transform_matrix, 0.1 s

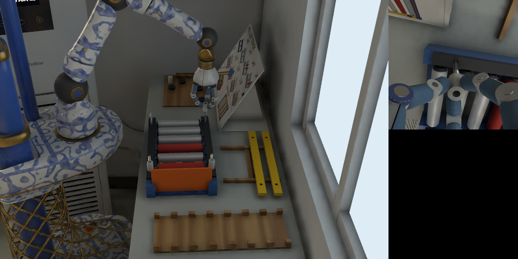R 493 -155 143, -1 0 -100, -74 -68 1, 14, tips 0 -13 146, 15 9 146, -13 8 147. Base. Camera -302 -1437 1071, 41 71 -57, 87 -50 0
matrix: 0.678 -0.735 -0.006 0.493 -0.735 -0.678 -0.004 -0.155 -0.001 0.007 -1.000 0.143; gripper: 0.014; thumb: 0.000 -0.013 0.146; index: 0.015 0.009 0.146; middle: -0.013 0.008 0.147
base: 0.000 0.000 0.000

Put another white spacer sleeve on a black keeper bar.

matrix: 0.677 -0.736 -0.005 0.493 -0.736 -0.677 -0.004 -0.154 0.000 0.006 -1.000 0.136; gripper: 0.000; thumb: 0.001 -0.011 0.145; index: 0.005 0.007 0.142; middle: -0.005 0.007 0.143
